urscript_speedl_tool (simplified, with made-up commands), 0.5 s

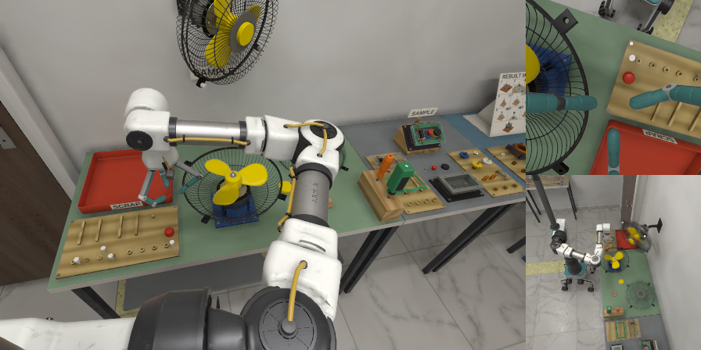R -226 630 502, 0 100 0, -100 0 -2, 42, tips 0 -27 167, 24 14 168, -23 14 168. Base. Camera 1601, 4 72 69, 100 -6 0

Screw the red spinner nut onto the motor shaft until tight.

speedl(in_tool([0.033, 0.050, 0.121, 0.00, 0.00, 0.37]), a=5)
rq_move(194)
set_thumb([0.000, 0.000, 0.000])
set_index([0.000, 0.000, 0.000])
set_middle([0.000, 0.000, 0.000])
set_base([0.000, 0.000, 0.000])
